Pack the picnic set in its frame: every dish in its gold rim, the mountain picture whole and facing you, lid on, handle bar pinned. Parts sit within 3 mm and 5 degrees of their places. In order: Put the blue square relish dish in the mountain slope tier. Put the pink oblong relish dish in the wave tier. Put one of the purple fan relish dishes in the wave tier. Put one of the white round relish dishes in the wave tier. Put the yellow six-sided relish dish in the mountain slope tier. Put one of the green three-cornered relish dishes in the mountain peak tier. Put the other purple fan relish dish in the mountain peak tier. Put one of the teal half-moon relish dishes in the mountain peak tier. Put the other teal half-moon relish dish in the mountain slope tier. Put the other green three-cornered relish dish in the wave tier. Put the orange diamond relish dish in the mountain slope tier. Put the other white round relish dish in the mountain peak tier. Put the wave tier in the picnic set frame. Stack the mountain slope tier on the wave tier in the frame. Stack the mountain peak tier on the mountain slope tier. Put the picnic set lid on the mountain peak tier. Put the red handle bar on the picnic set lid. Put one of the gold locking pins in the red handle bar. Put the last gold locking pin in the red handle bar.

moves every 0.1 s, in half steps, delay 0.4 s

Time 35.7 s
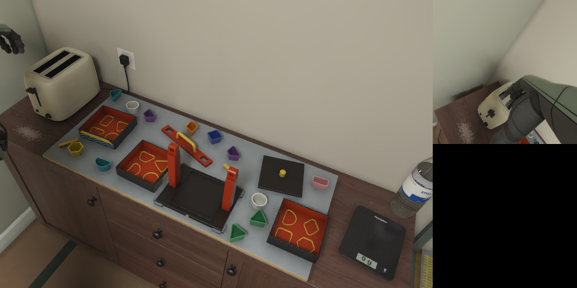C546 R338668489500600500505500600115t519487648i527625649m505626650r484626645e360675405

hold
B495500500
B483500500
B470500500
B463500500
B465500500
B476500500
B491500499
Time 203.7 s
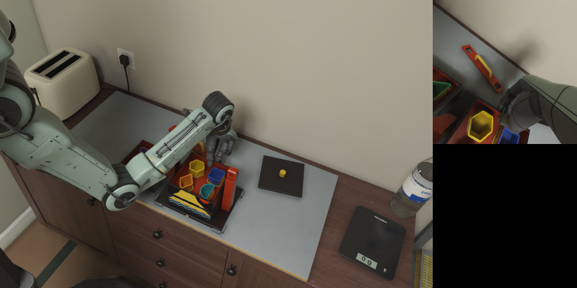C546 R512719440484593466544538582001t519545648i531564650m508566650r486552567e449688386

R498506499
R500508500
R500508500t505527488i497489495m499487493
hold
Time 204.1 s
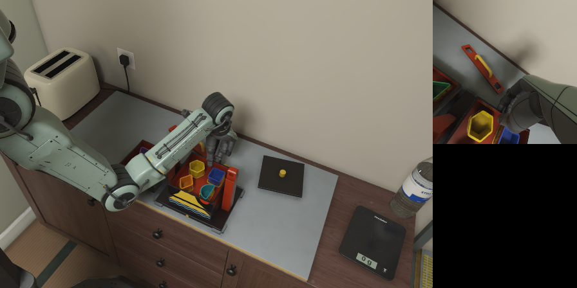C546 R512720440485593467544536582001t519545648i531564650m508566650r486552567e448689385

hold
R498502499500500500500t503520492i498492497m498490495
Rt501507498i499497499m499497498
Rt499500500i500501500m500501500
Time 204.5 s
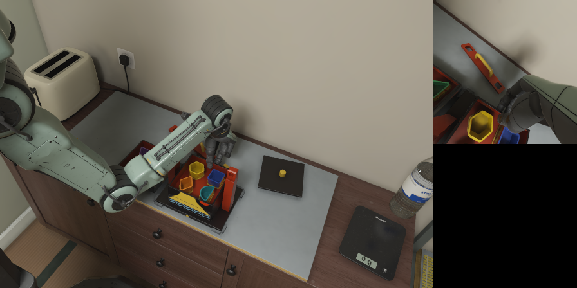C546 R512722440485593467544536582001t520545648i531564649m509566649r486552567e447689385

Rt500499500
Ri500501500m500501500
Rt501500500i500501500m500501500
R500500500t501498500i500503500m500504500
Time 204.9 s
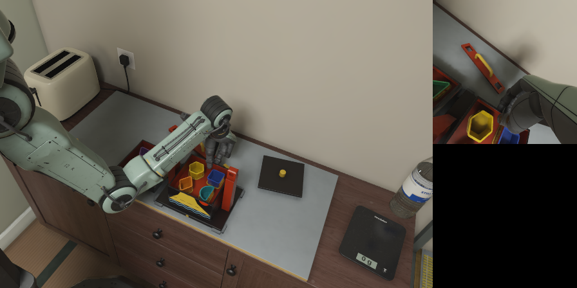C546 R512722440485593468544535582002t520544648i531565650m509566649r486552567e447689384

Rt500495500i500508500m500507500r500498504
Rr500497507
Rt500498500i500504500m499503500r500497509
R500498500r500499507
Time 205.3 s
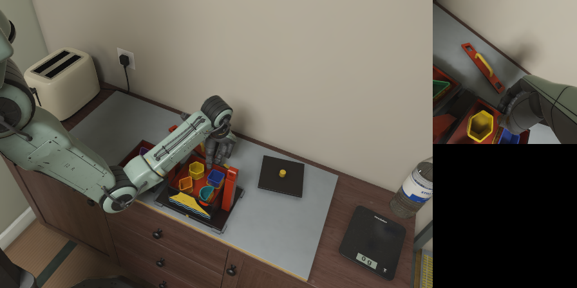C546 R512722440485593467544536582007t520542648i531567650m509568649r486552567e447689385

R500486500t500501500r500500505
R500472500r500500503
R500468500
R500470500r500500501
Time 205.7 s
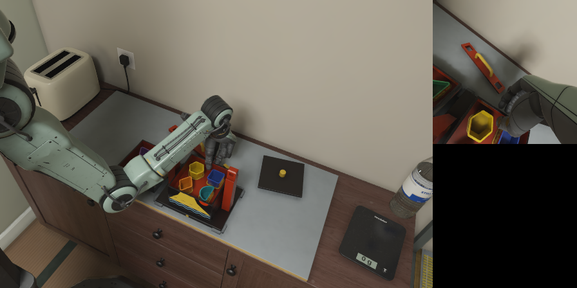C546 R512722440485593467544536582016t520538648i531574650m508574649r486548576e447689385

R499482502
R499494502
hold
hold
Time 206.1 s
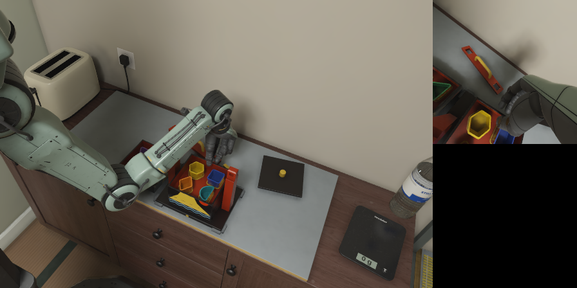C546 R512716440485593467544536582016t520539648i531573649m508574649r486548579e449688386

Re498494499
Re496488495
R500502500e494484494
Re492480493
Re491474492
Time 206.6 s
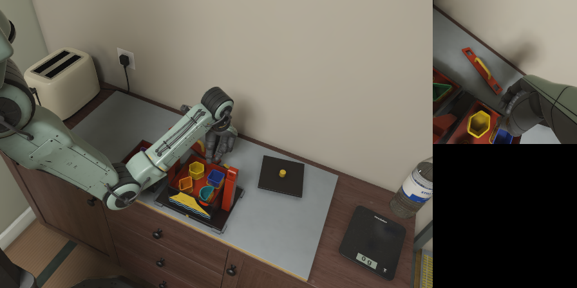C546 R512715440485593467544536582016t520539648i531573649m508574649r486549579e449688386

Re489470491
Re489470491
Re491470492
Re491472492
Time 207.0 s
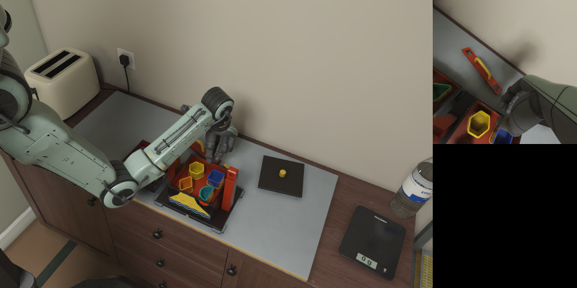C546 R512715440485593467544536582016t520539648i531573649m508574649r486549579e448683385

R500498500e492476493
Re496484495
hold
hold
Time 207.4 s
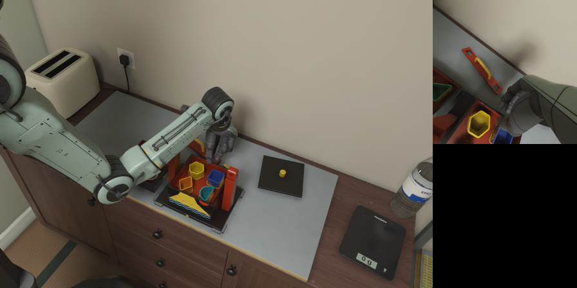C546 R512715440485593467544536582016t520539648i531573649m508574649r486549579e446676384

hold
hold
R486486504500492500500
R473474508500484500500
R457478515500474500500
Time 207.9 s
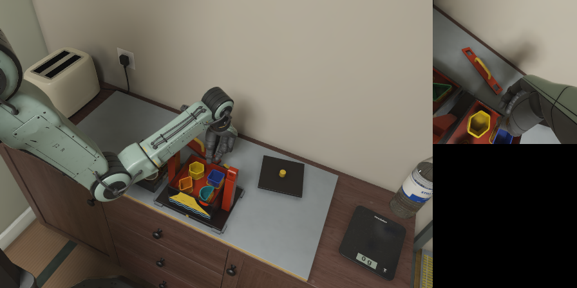C546 R512715440485593467544536582016t520539648i531573649m508574649r486549579e445674383

R444488519500466500500
R438494520499462502500
R436498519499462502500
R436500519501462503500
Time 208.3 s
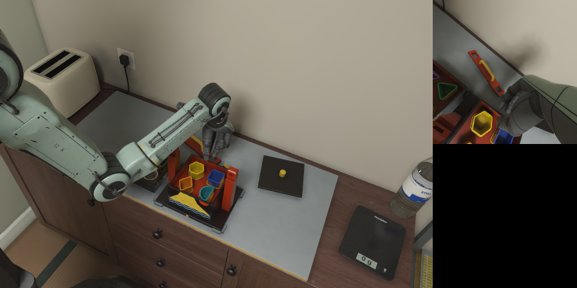C546 R507711441489593466534536587016t520539648i531573649m508574649r486549579e443675383

R437502518501462503500
R437506518499462502500
R436508517499462502500
R437508515501462503500
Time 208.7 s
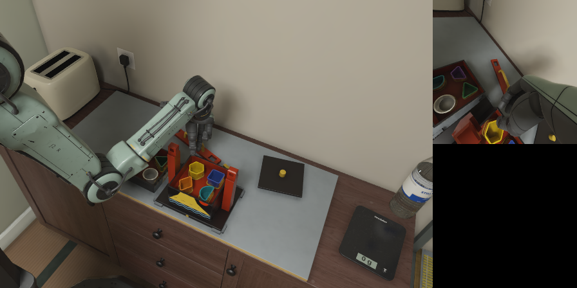C546 R493711446499593464508536593016t520539648i531573649m508574649r486549579e438676383

R435510514501462503500
R435510514499462502500
R438510513499462502500
R437512510499462502500
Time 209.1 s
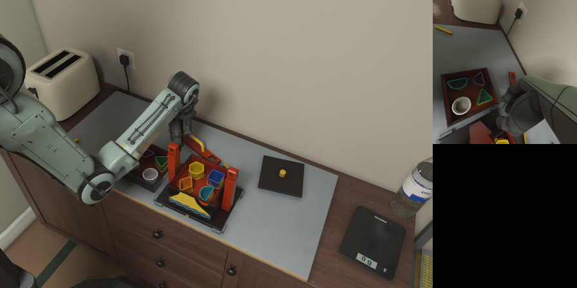C546 R480712449510593465480537591016t520539648i531573649m508574649r486549579e433677382

R437514510499462502500
R436514512502462501500
R436512512502462501500
R437514510499462502500
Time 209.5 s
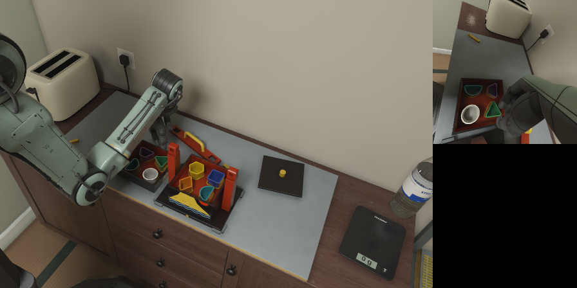C546 R466715452519593468454537581016t520539648i531573649m508574649r486549579e428678381

R437518510499462502500
R437522510499462502500
R442528509499464502500
R459536507501476503500
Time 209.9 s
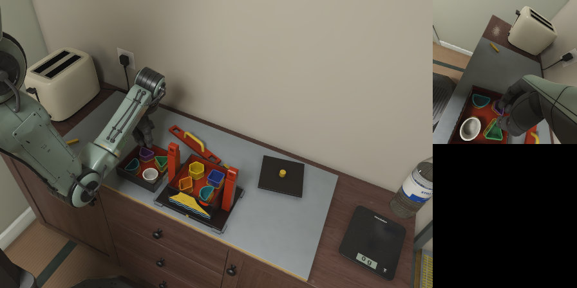C546 R452718455528593475432537563016t520539648i531573649m508574649r486549579e424679381

R477542503501488503500
R491528500500494500500
hold
R500500500502500501500
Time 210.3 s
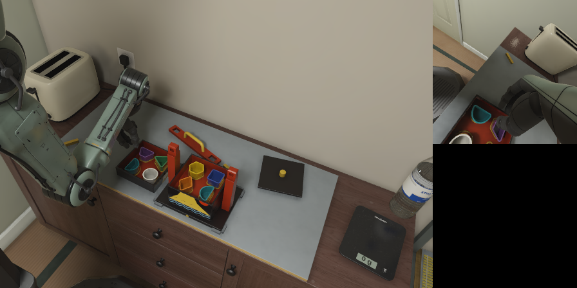C546 R440724458533593482418537544016t520539648i531573649m508574649r486549579e421679380

hold
R500502500
R502518501
R502534501502502501500
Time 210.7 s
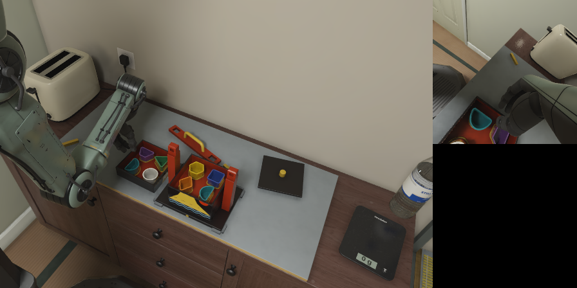C546 R439728458533593483417537542016t520539648i531573649m508574649r486549579e421679379

R501538498
R498532499
R500518500
hold
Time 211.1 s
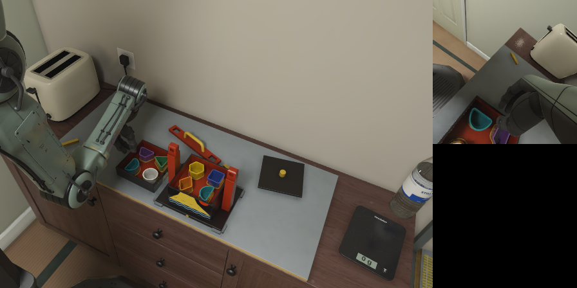C546 R439732458533593484417536543016t520539648i531573649m508574649r486549579e421680378

hold
hold
Rt500503500i500498500m500498500
Rt500504500i500496500m500496500
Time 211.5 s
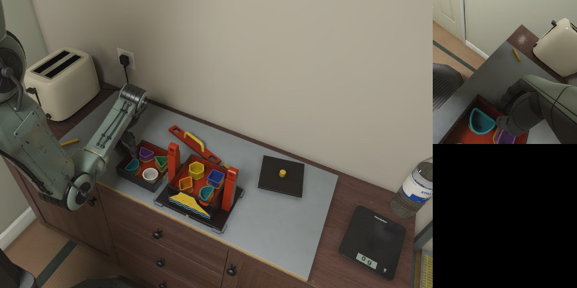C546 R439736458532593484417536543016t520539648i531573649m508574649r486549579e421680378

Rt500504500
Rt500504500i500496500m500496500
Rt500504500i500496500m500496500
Ri500496500m500496500
Rt500499500i500501500m500499500
Rt501509497i499497499m499497499r500500499
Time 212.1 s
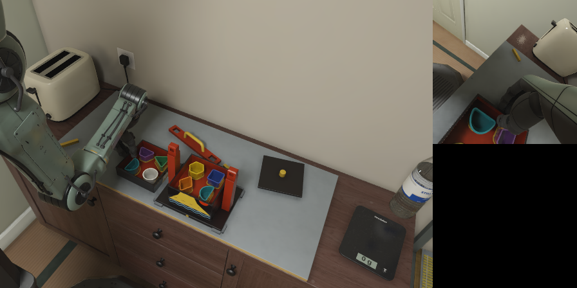C546 R439736458532593484417536543008t520543648i531570650m508570649r486549579e421680378

Rt502520493i498492497m499493496r500500496
Rt503528489i497487495m499489494
R500492500t503525489m499489494r500500496
R500478500t503525490i498487495m499488494r500500497
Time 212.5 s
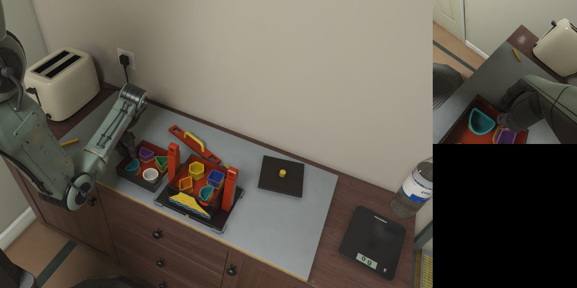C546 R439736458532593484417536543004t520544649i531568650m508568650r486549579e421680378

R501462503i498487495r500500497
R503450506498502499500r500501497
R513442521498510499500r500501497
R531444543498518499500
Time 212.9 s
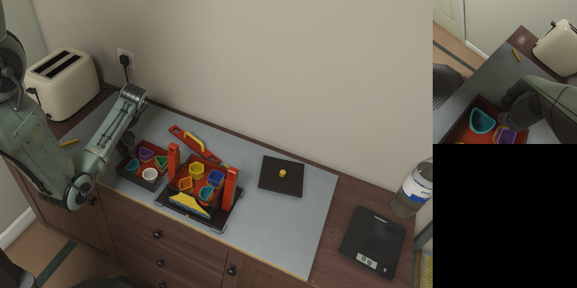C546 R439734458532593484417536543001t520547648i530567650m507567649r486549574e421680378

R547450559498526499500r500501497
R559452570498532499500
R568454570497536496500
R572456563497538496500t502525489r500501498
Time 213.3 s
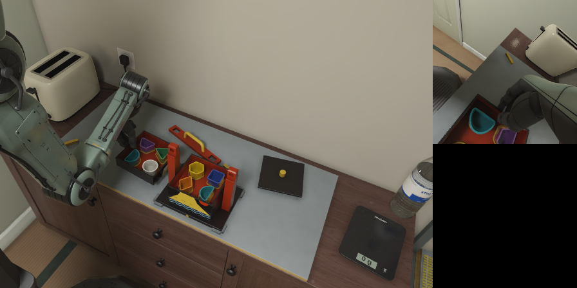C546 R443723462530594482420535549001t520547648i531567650m507567649r486550571e423678384

R573460555499538497500
R577466543501538498500
R576472531499538497500
R576474524499538497500
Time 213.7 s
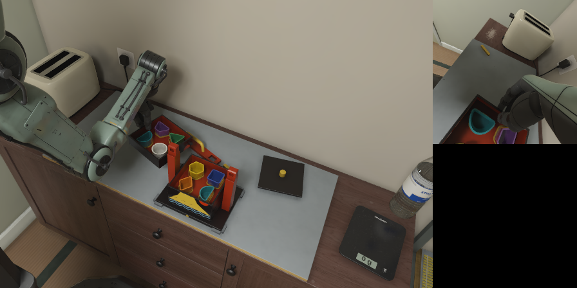C546 R457713477524593473436536568001t520546648i531566649m507567649r486551568e432672400

R576478515499538497500
R577482506499538497500
R577486497499538497500
R578488491501536498500
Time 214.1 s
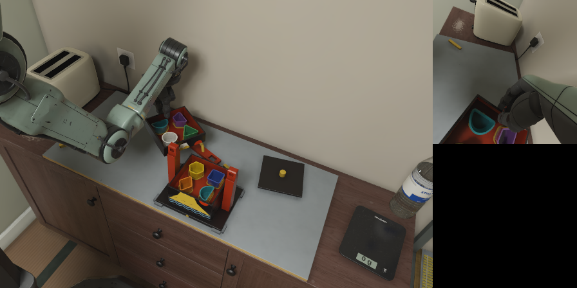C546 R473707484516593467459537583001t520547648i531566649m507567649r486551567e441666408

R579492487501536498500
R579494482498538499500
R580494476498538499500
R582494473499538497500
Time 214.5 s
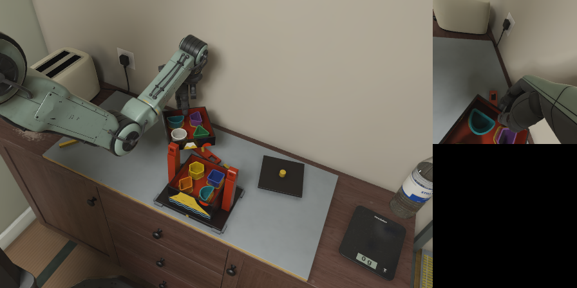C546 R490704484506593464484536592001t520547648i531566649m507567649r486551567e449662410

R583496466498536499500
R582496464498536499500
R574496462498534499500
R560498458498530499500
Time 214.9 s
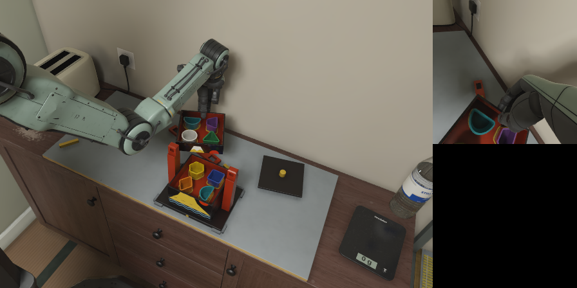C546 R508704480495593464512536592001t520547648i531566649m507567649r486551567e457659409

R539498460498520499500
R513496464498510499500
R499496474498504499500
R498498487498502499500
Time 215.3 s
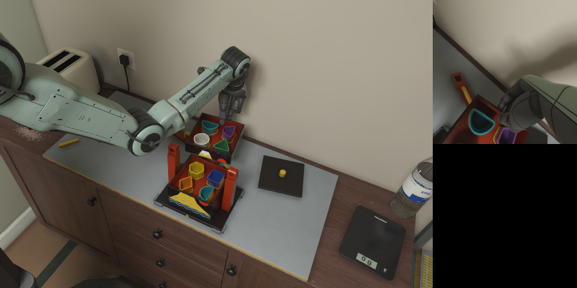C546 R524703471486593467535536586001t519547648i531566649m507567649r486551567e464657406

hold
R499498502
hold
R495498493496500503500
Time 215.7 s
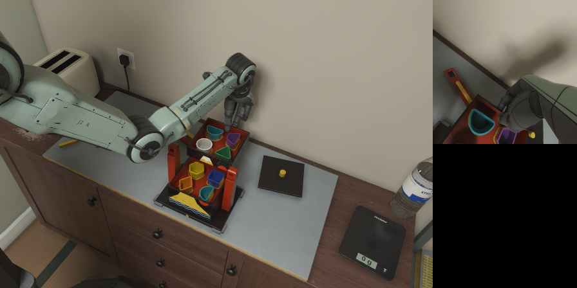C546 R525703465485593468540536584001t519547648i531566649m507567649r486551567e463659402

R488498480495502504500
R484498471496504503500
R484500468
R489500475497500501500
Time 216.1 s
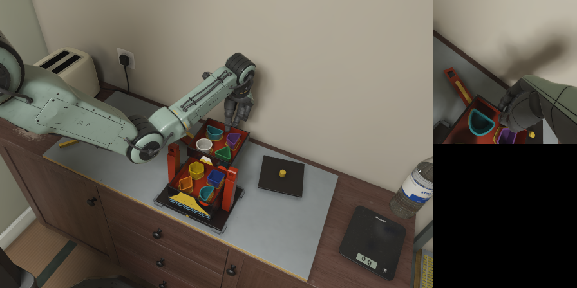C546 R525703465484593467540536584001t520547648i531566649m507567649r486551567e463659402

hold
hold
hold
hold
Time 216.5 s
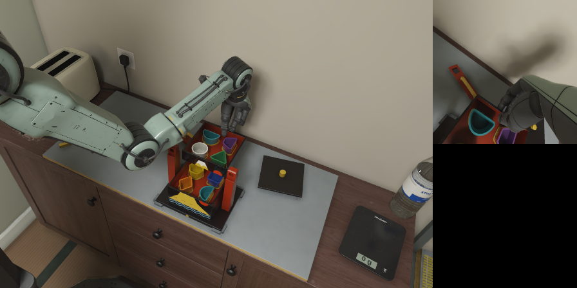C546 R522704459483593467541537583001t519547648i531566649m507567649r486551567e460663398

R493498484
R485500466
R476504452
R474504444499500502500
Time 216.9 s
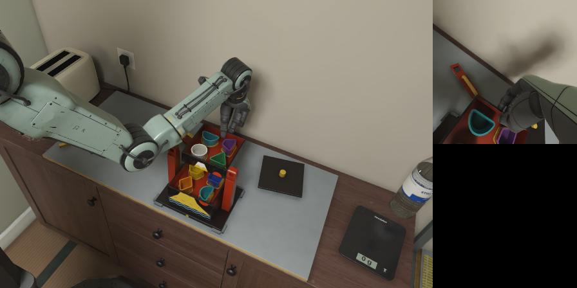C546 R522704459483593466541538583001t519547648i531566649m507567649r486551567e460663398

R473506441
R474508444
R479514456
R484516471
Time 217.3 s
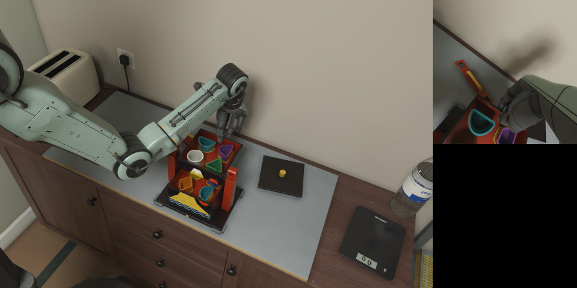C546 R518705449483593467541537583001t520547648i531566649m507567649r486551567e455668392

R493510484
hold
hold
hold
